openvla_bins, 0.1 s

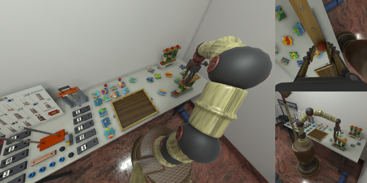R 410 -102 792, 1 57 82, 6 82 -57, 42. Base. Head -9 56. Camera 823, 0 -56 -83

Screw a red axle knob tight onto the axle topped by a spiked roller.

128 128 128 128 104 94 47 128 128 128 128 128
